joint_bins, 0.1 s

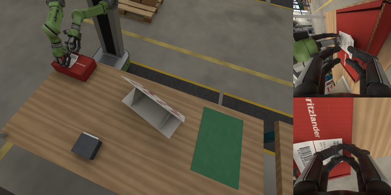R joints -32 54 19 22 25 -103 67, 658 113 899, 22 0 -98, 98 -5 22, 0, tips 18 -4 144, 18 6 147, -18 7 146, -18 -4 145. L joints -22 -59 89 70 -19 -58 51, 552 115 935, 85 12 -51, -51 1 -86, 15, tips 19 20 146, 18 -11 145, -18 -11 146, -18 17 146. Torso joints 672. Base. Camera 1093 861 1716, -44 -12 -89, -35 94 4

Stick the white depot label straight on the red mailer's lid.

128 128 128 128 128 128 128 0 128 128 128 128 128 128 128 128 128 128 128 128 128 128 128 128 128 128 127 93 128 130 128 128 126 128 128 126 128 128 130 128 128 128 128 128
